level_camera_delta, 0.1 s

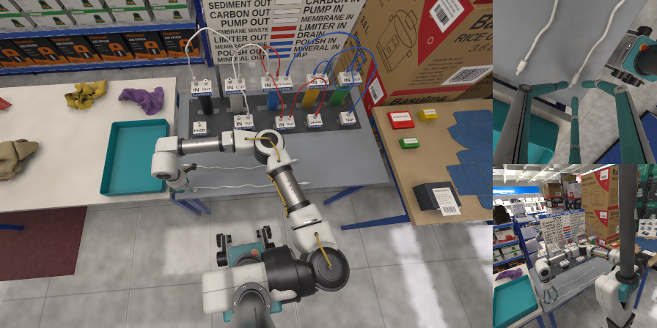R -276 936 239, 0 100 0, 6 0 -100, 33, tips 0 -22 199, 20 11 200, -20 12 200. Base. Camera 1738, 0 93 36, 100 0 0

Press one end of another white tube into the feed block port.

R515529503500501501499t500500500i500501500m500500500 B500500500
